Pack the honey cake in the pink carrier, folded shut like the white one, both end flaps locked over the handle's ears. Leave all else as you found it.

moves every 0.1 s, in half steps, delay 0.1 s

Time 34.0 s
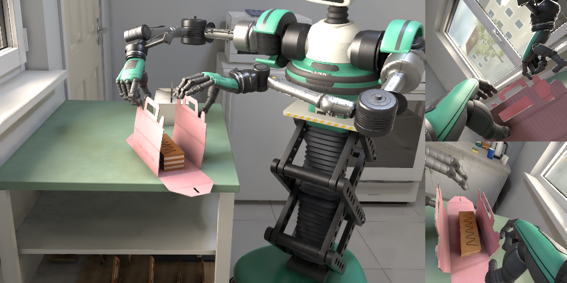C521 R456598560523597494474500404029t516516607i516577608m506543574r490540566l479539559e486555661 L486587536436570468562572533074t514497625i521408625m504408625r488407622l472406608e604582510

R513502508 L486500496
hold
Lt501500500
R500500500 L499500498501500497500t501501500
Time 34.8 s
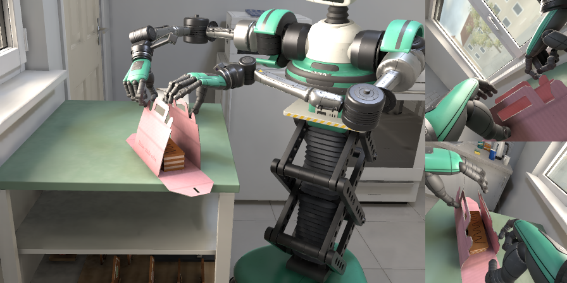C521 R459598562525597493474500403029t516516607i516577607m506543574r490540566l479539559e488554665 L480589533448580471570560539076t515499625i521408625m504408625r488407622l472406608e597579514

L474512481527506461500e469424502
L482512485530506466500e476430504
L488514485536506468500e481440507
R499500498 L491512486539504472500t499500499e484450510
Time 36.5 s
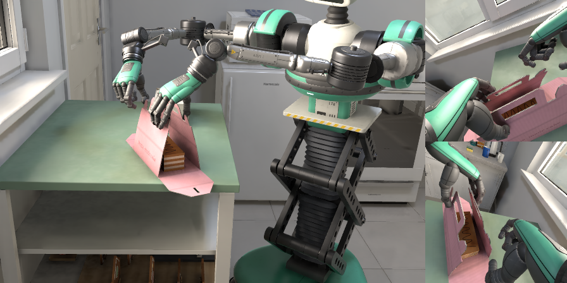C521 R452599558525597492469500405030t516516607i516578607m506543574r490540566l479539559e485556660 L475595529490598519589500546058t516492624i521420625m504419625r488419622l468409609e587556519

Li500504500m500504500r500508499
Li500501500m500503500r500503500l502502501
Li500497500m500501500r500499500l502505501
Lm500499500r500495500
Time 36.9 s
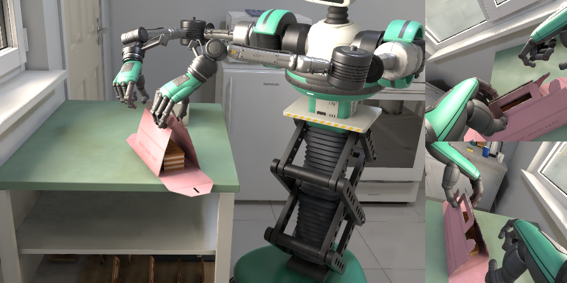C521 R452599558525597492469500405030t516516607i516578607m506543574r490540566l479539559e485556660 L475595529490598519589500546039t517480624i521427625m504426625r488427621l468408608e587556519

Lr500494500
Lm500498500r500498500l501504500
Lt501496500r500501500l502505500
Lt502493499l502505500
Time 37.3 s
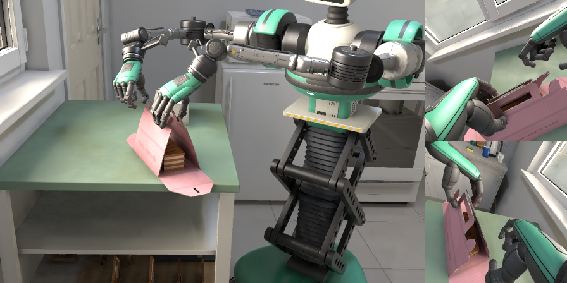C521 R452599558525597492469500405030t516516607i516578607m506543574r490540566l479539559e485556660 L475595529490598519589500546040t517480624i521425625m504424625r487422622l470414609e587556519

R501494502497500499500t500502499i500497500 Lt501494499l501503500
R496464508483498493500t501507499i501492500 L501500504t500500499r500499500l499499500
R496436512471496489500t502512499i502488500 L504502505t499505500r500498500l499496500e503492497
R504432501468496486500t501506500i500499500 L504504505t499506501i500498500m500499500r500497500l499495500e505488496
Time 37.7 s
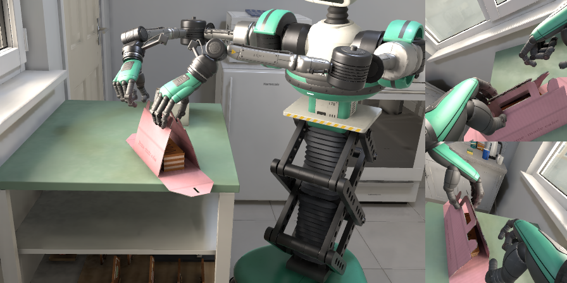C521 R452597559527596488470497405026t516518606i516574607m506543574r490540566l479539559e486555661 L475595530490598519589500546037t518476623i521425625m504423625r488423622l472418609e587556519

R520448478470496487500t501507498i501494497m500500498r500500498l500500498 Lt499505501m500498500e504488499
R537468453473496488500t500498500i500497500m500500501r500500501l500500501 Li500498500r500499500l499500500
R546480437475496490500t500500501m500500501r500500501l500500501 Lt500501500r500501500l500502500
R550486431478498491500t500500501l500500501 Lr500501500l500504500
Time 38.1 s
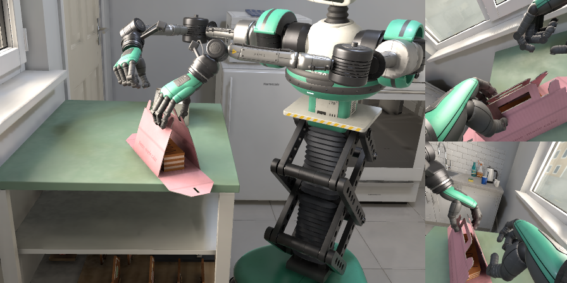C521 R455585554535588469471479407013t517527605i518566606m507543573r490540565l479539559e487554663 L476596530490598519589500546046t517483624i521423625m504421625r487421622l470414609e587554519

R548488432480498492500t500503500 Ll500504500
R541500443485498493500t501504498i501495498m500500499r500500499l500500499 Lt500499500l500503500
R530512460490498495500t501510496i502488495m500500497r500500497l501500497
R517522477t500501500i500499500m500501500r499500500l501500500
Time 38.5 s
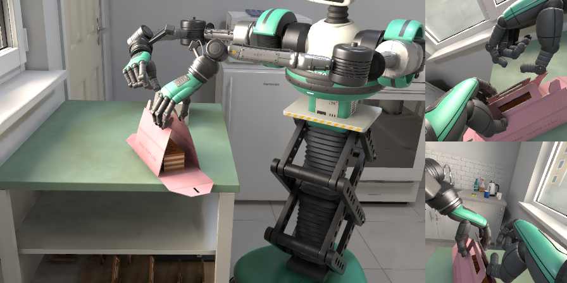C521 R465583540541581458471468410011t517528606i518565607m507543574r490540566l479539560e485556659 L476596530490598519589500546046t517483624i521422625m504421625r488421622l470418609e587554519

R507526489497500499500i499505502m500500501r500500501l500500501
R502524495r500500502
R499520498t500498501 L500498500
R502524499t500497502 L500496500
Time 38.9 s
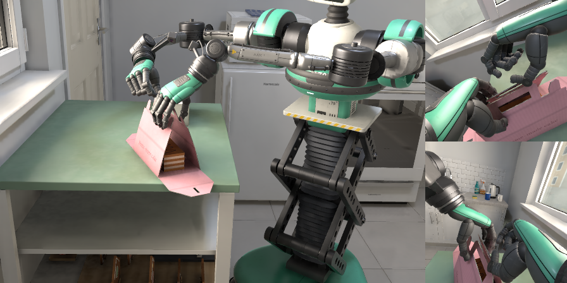C521 R467587537542579456471466411008t518531605i518564607m507543574r490540566l479539560e484557657 L476596530490598519589500546046t517483624i521422625m504421625r488421622l471419609e587554519

R504526499 L500494500
R506530498t498495502
R506532498 L499496498t500497499
R505532496t496494502 Lt500495499
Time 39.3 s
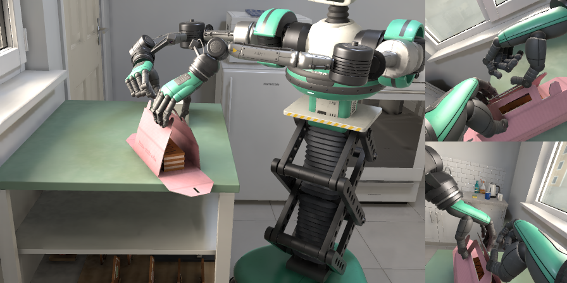C521 R467588538542580457471466410008t520532605i517565607m507543574r490540566l479539560e484558657 L476595531490598519589500546049t517485624i521422625m504421626r487421622l471419609e587554519

Rt494494503
Lt499495500i500502500l502505500
Rt493496502 Lt499491500i500504500m500504499l502506500
R500510500
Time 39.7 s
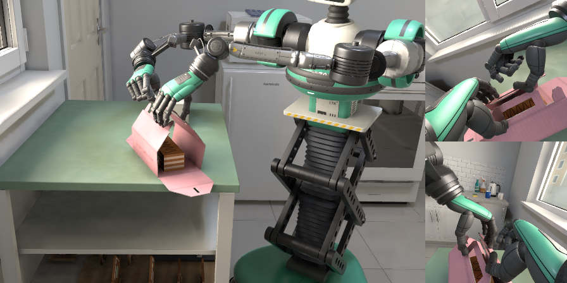C521 R468591537542580457471467410011t519528607i517565607m507543574r490540566l479539560e484558657 L476595530490598519589500546051t516486624i521422625m504419626r487420622l471420609e587553518

Rt495497501 Lm500505499
L500500500t500495500i500503500l500502500
R493490509t496499500 Lt500499500i500501500m500501500l500501500
R485470522 L498504501t500502500i500499500m500499500r500499500l500499500
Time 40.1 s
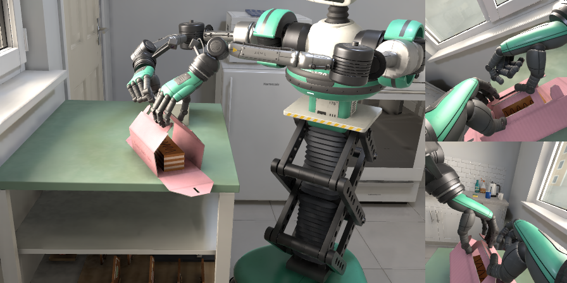C521 R468591537542580457471466410013t517527608i517565607m507543574r490540566l479539560e484558657 L476594530490598519589500546042t516480624i521424626m504421625r488421622l472425609e587553518

R478462540506510504500 L500508500t500504500i500498500m500498500r500498500l500497500
R476470553517524507500t502502499 L501510502t500504500i500497500m500496500r500497500l500496500
R473482561524534508500t504502499 L501510502t500504500i500497500m500495501r500497500l500496500
R468488564526536508500t504502499 L501512502t500505500i500495500m500493501r500496500l500496500
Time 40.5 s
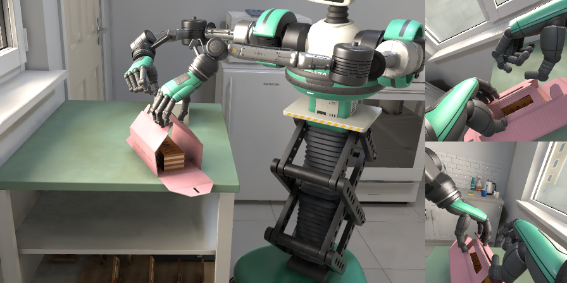C521 R464586544537583458465470411013t514526607i517565607m507543574r490540566l479539560e487555663 L476595530490598519589501546046t516483624i521423626m504421624r487419622l472423609e587554518

R474494547519526506500 Lt500505500m500492501r500498500l500497500
R486498522510512503500 Lt500504500m500492501
Rt500501500
Lm500495502
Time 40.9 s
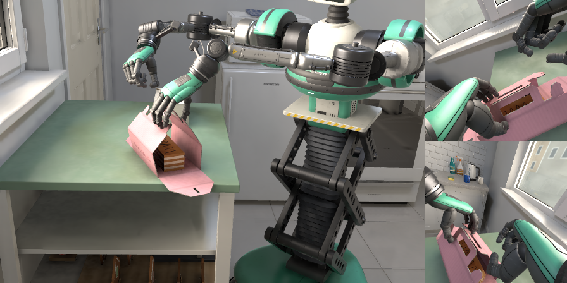C521 R459584554526589463450480416011t518528606i517565607m507543574r490540566l479539560e491552670 L476596530490598518589501546057t516489624i521418626m504416624r487416622l472419609e587554518

Lm500495502
hold
Lt500497500i500502500m500503500
Lt502483500i500511500m500512500
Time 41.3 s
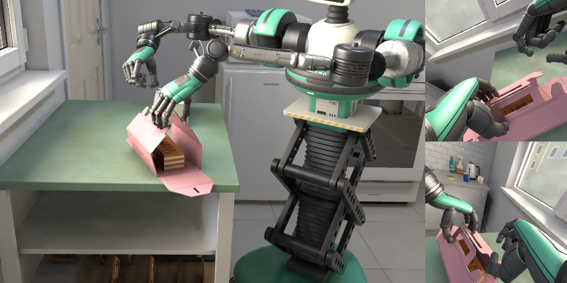C521 R459584554526589463450480416010t517529606i517565607m507543574r490540566l479539560e491552670 L476596530490598519589501546059t516490624i521417626m504414626r488416622l472419609e587554518

Li502513500m500511500
Lt501490501i501516498m500505501
Lt500499501i500516497m500497502
Li499515496m500496502
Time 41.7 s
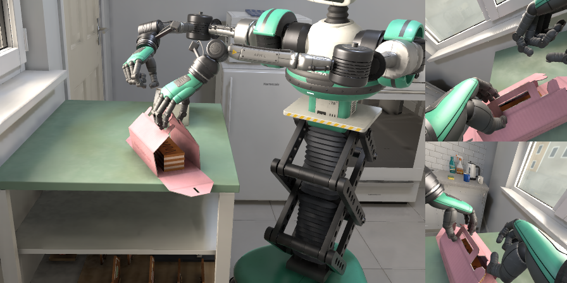C521 R459584554526589463450480416010t517529606i517565607m507543574r490540566l479539560e491552670 L476596530490598519589500546036t517478625i523430625m504424626r488416622l472419609e587554518

Lt501493499i499515495m500507499
Li499515495
Li498515494
hold
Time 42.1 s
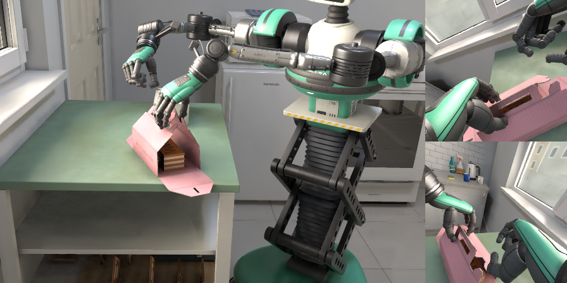C521 R459584554526589463450480416010t517529606i517565607m507543574r490540566l479539560e491552670 L476596530490598519589500546031t517481626i522441623m504429626r488416622l472419609e587554518

hold
hold
hold
hold
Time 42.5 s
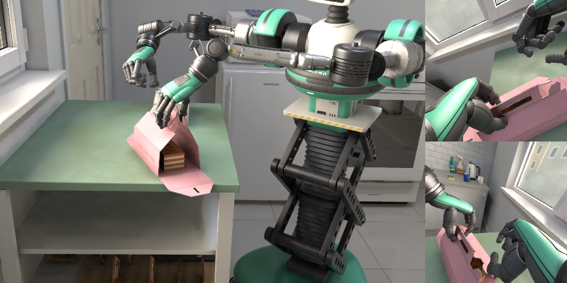C521 R459584554526589463450480416010t517529606i517565607m507543574r490540566l479539560e491552670 L476595531490598519589500546028t517481626i521445621m504431625r488416622l472419609e587554518

L499504498496500499500t501495500i500505498
L497502499491500499500t500499500i500501500
L497500499489500500500t500501500i500499500m500499500r500499500l500499500
L497498499489500500500t500501500i500498500m500498500r500498500l500498500
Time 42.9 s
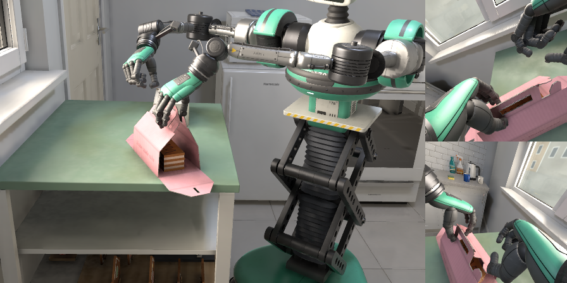C521 R459584554526589463450480416010t517529606i517565607m507543574r490540566l479539560e491552670 L476595530490598516589501546030t517483626i521445622m504431625r488416622l472419609e587553519

L497498499489500500500t500501500i500498500m500497500r500497500l500497500
L497496499489500500500t500501500i500498500m500496500r500496500l500497500
Lt499504499i500486502m500492500r500492500l500493500
L499500498497500499500t498507498i500476503m500490500r500490500l500491498
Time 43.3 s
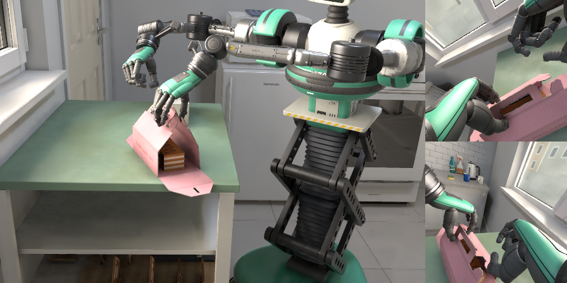C521 R459585554526589463450480416010t517529606i517565607m507543574r490540566l479539560e491552670 L475595530491599509589504545037t517486626i521441622m504427625r487412622l472415609e586552520

Li499473502r500494500l500494499
L500500500t498503498i499478500r500499500l500498500
Lt498500499i499491500r500503500l500502501
Lt499497500i500502501r500502500l500506501
